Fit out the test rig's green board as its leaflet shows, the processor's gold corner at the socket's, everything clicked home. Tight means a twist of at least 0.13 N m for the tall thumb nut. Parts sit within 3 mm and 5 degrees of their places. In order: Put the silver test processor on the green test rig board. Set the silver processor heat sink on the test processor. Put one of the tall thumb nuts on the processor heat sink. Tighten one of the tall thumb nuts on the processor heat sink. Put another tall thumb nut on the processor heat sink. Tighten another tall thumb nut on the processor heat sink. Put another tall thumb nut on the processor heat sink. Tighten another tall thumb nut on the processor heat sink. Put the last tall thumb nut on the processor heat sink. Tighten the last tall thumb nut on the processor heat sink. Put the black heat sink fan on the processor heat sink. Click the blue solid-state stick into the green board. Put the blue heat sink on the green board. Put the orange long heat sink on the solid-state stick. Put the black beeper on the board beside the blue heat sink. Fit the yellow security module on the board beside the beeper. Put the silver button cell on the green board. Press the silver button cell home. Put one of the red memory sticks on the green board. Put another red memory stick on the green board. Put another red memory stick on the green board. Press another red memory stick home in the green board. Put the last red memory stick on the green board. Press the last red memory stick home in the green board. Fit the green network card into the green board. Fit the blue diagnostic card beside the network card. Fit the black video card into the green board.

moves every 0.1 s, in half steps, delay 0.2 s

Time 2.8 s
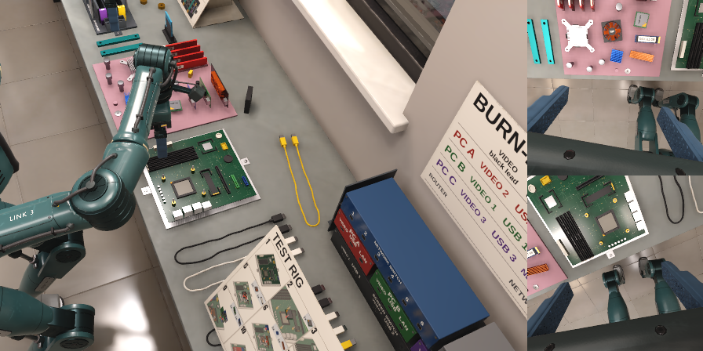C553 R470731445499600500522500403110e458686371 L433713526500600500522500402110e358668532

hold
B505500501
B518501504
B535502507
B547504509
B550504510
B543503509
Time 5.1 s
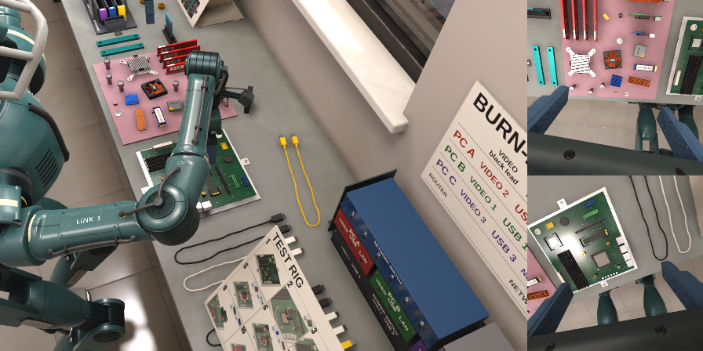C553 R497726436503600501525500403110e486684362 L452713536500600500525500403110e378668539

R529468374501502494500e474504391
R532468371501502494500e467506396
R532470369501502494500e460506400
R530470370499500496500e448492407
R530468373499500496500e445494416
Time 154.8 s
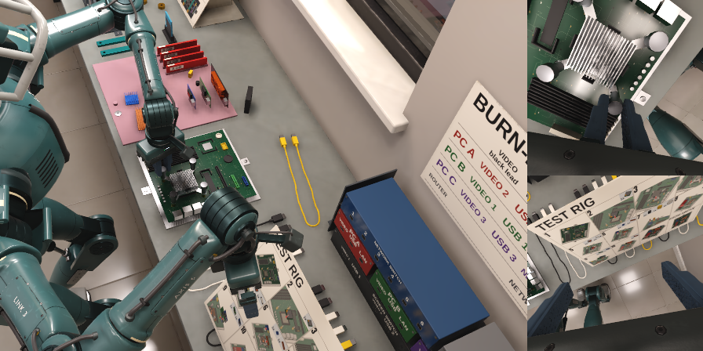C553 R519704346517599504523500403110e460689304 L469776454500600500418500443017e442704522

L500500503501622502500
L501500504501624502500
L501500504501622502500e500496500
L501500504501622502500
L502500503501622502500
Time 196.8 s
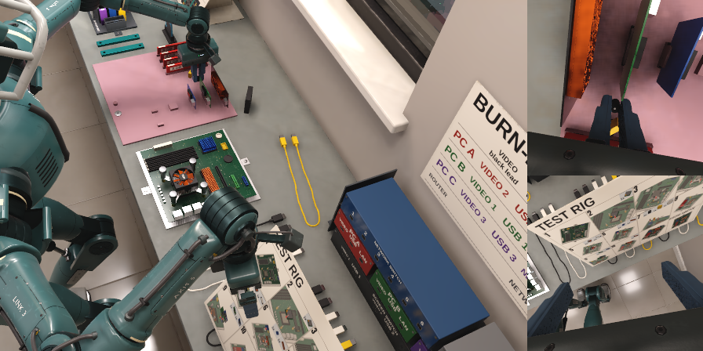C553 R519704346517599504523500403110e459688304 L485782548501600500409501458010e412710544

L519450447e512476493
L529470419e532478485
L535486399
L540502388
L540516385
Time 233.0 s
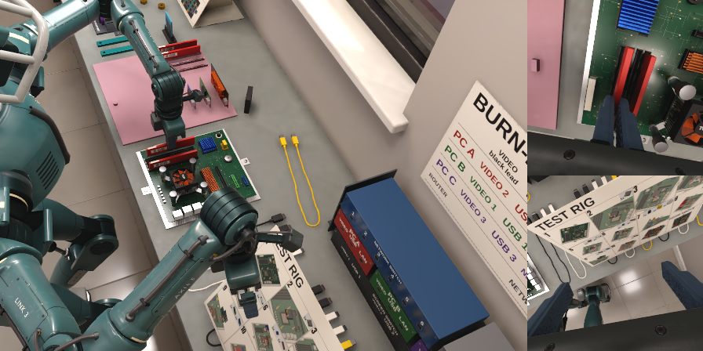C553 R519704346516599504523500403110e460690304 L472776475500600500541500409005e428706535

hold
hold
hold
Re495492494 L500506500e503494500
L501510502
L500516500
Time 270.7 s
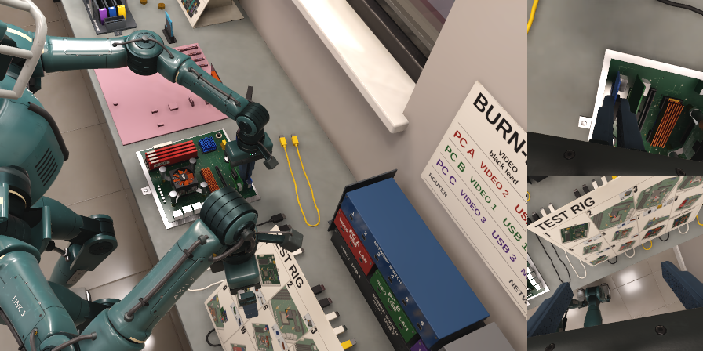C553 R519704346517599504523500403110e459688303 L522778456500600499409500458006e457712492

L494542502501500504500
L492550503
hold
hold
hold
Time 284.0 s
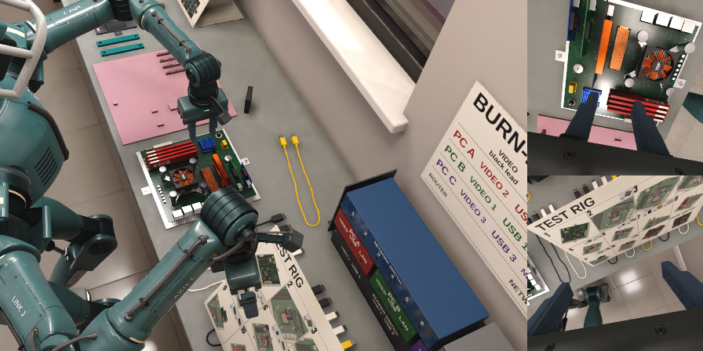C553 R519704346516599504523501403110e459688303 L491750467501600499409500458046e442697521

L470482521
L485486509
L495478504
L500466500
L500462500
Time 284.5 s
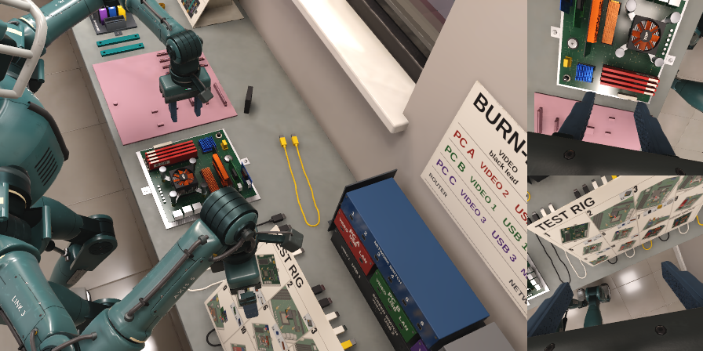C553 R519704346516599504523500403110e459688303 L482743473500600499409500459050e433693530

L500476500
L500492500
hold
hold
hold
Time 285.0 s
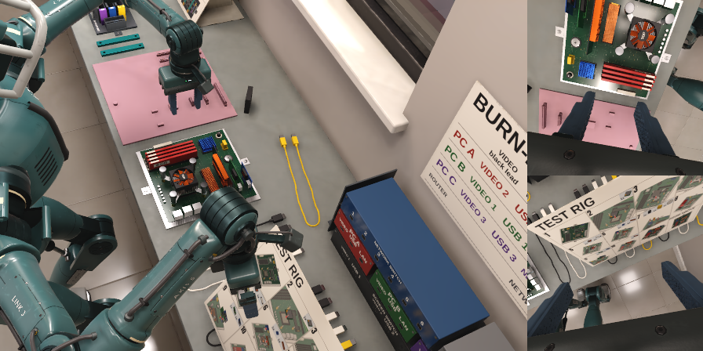C553 R519704346516599504523500403110e459688303 L482737473500600500409500458050e432691529

hold
hold
hold
hold
hold
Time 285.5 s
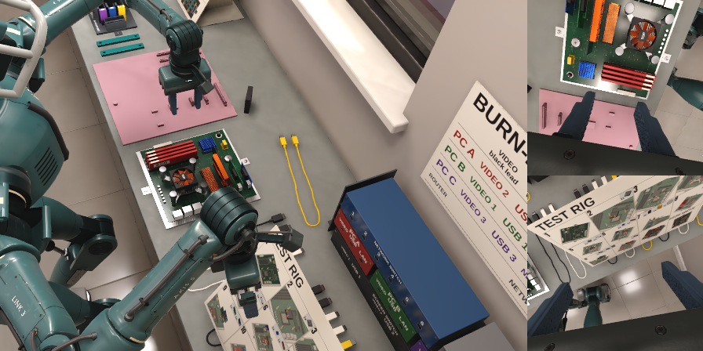C553 R519704346516599504523500403110e459688303 L482737473500600500409500458050e432691529

done
